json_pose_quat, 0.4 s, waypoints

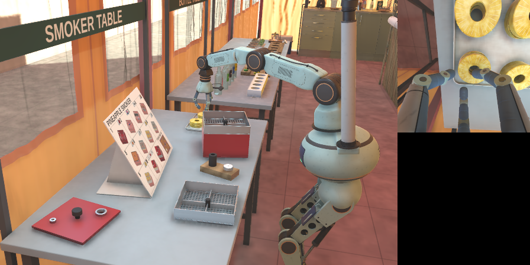R 595 -348 64, 1 -1 -100, 45 89 0, 38, tips 0 -27 146, 23 13 147, -23 13 146. Base. Camera 149 1821 785, 20 -91 -37, -97 -22 2
{"arm": {"position": [0.595, -0.348, 0.064], "rotation": [0.004, 0.231, 0.973, -0.002], "gripper": 0.038, "thumb": [0.000, -0.027, 0.146], "index": [0.023, 0.013, 0.147], "middle": [-0.023, 0.013, 0.146]}, "base": [0.000, 0.000, 0.000]}

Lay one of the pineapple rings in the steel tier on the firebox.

{"arm": {"position": [0.597, -0.351, 0.034], "rotation": [0.003, 0.311, 0.950, -0.003], "gripper": 0.037, "thumb": [0.000, -0.028, 0.146], "index": [0.024, 0.013, 0.147]}}
